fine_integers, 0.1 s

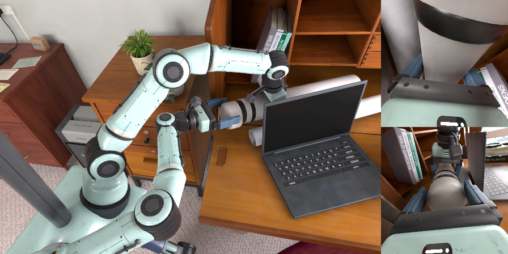R 225 470 141, 77 62 -14, 63 -78 -1, 90. L 351 573 94, 0 29 -96, -59 78 23, 88. Camera 365 -129 726, -31 62 -73, 94 32 -12
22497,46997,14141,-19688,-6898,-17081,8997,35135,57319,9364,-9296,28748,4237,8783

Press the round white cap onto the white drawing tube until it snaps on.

23581,47930,14539,-19662,-6902,-17084,8006,35112,57327,9455,-9305,28742,4245,7782
